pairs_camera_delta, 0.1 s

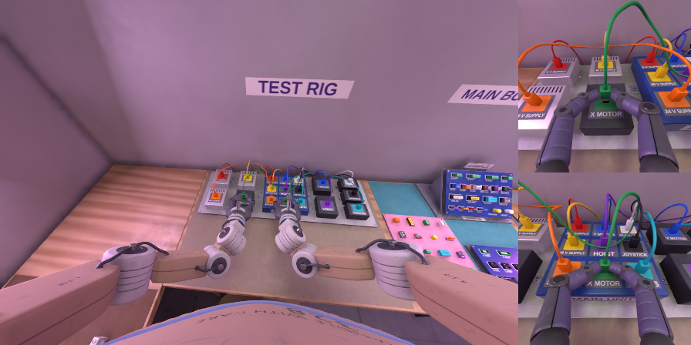R 114 116 725, 10 -32 94, 99 8 -8, 8, tips 0 -12 144, 0 13 146. L -67 101 729, 7 -43 90, 100 6 -4, 9, tips 0 15 146, 0 -12 145. Base. Head 0 48. Camera 1491, 0 -67 -75

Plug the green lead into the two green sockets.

R: position x=+0 y=+3 z=+3 rotation rx=-0.3 ry=+0.1 rz=-0.1 grip=-8 thumb thumb_x=+0 thumb_y=+34 thumb_z=-23 index index_x=+0 index_y=-49 index_z=-41 | L: position x=+0 y=-3 z=-5 rotation rx=-4.5 ry=-0.4 rz=+0.3 grip=-9 thumb thumb_x=+0 thumb_y=-21 thumb_z=-10 index index_x=+0 index_y=+27 index_z=-15 | base forward=+0 left=+0 turn_left=+0.0
